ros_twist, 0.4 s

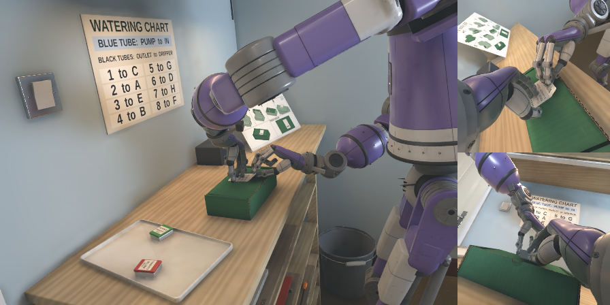R 381 39 899, 78 46 -43, 50 -3 86, 0, tips 15 40 124, 24 52 125, 6 52 124, -10 43 55. L 435 61 895, 1 9 -100, 5 99 9, 27, tips 15 -25 124, 24 -66 124, 6 -68 124, -10 -40 66. Base. Camera 94 880 1241, 38 -88 -30, -92 -37 -11

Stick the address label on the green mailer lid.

right_twist: {linear: {x: 0.000, y: 0.001, z: 0.000}, angular: {x: 0.00, y: 0.00, z: 0.00}}
right_gripper: {position: 0.000}
right_thumb: {thumb_x: 0.003, thumb_y: 0.008, thumb_z: -0.002}
right_index: {index_x: 0.001, index_y: -0.003, index_z: -0.001}
right_middle: {middle_x: -0.001, middle_y: -0.002, middle_z: -0.001}
right_ring: {ring_x: 0.000, ring_y: 0.000, ring_z: 0.000}
left_twist: {linear: {x: 0.000, y: 0.000, z: 0.000}, angular: {x: 0.00, y: 0.00, z: 0.00}}
left_gripper: {position: 0.032}
left_thumb: {thumb_x: 0.000, thumb_y: 0.000, thumb_z: 0.000}
left_index: {index_x: -0.003, index_y: -0.006, index_z: 0.003}
left_middle: {middle_x: 0.000, middle_y: -0.002, middle_z: 0.003}
left_ring: {ring_x: 0.000, ring_y: 0.000, ring_z: 0.000}
cmd_vel: {linear: {x: 0.000, y: 0.000}, angular: {z: 0.000}}
